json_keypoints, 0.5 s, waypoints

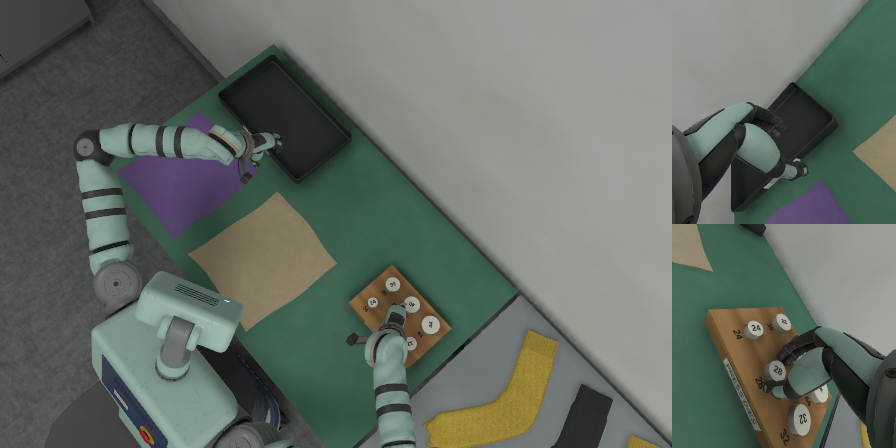R 568 -217 45, 0 0 -100, 92 40 0, 34, tips 13 16 104, 18 62 105, 4 63 106. L 603 283 116, 0 0 -100, -100 0 0, 50, tips 13 -8 105, 18 -70 105, 3 -71 105. Base. Camera 284 -317 1555, 22 23 -95, 75 -66 1
{"right": {"points": [568.0, -216.5, 165.1, 542.7, -227.5, 45.2, 592.5, -205.8, 45.0], "thumb": [12.9, 15.5, 104.5], "index": [18.3, 62.3, 105.4], "middle": [3.5, 62.7, 105.5]}, "left": {"points": [603.1, 283.0, 235.5, 567.6, 283.0, 115.6, 637.8, 282.9, 115.4], "thumb": [12.6, -7.5, 104.7], "index": [18.2, -70.0, 105.2], "middle": [3.1, -70.7, 105.5]}, "base": [0.0, 0.0, 0.000]}

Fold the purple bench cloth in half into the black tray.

{"right": {"points": [567.3, -216.3, 203.9, 542.0, -227.3, 84.0, 591.9, -205.6, 83.8], "thumb": [13.1, 15.0, 104.5], "index": [18.8, 62.1, 105.4], "middle": [3.6, 62.9, 105.7]}, "left": {"points": [603.3, 282.9, 235.4, 567.5, 282.9, 115.5, 638.3, 282.8, 115.3], "thumb": [12.7, -7.7, 104.7], "index": [18.1, -69.4, 105.2], "middle": [3.1, -70.9, 105.5]}, "base": [0.0, 0.2, 0.000]}
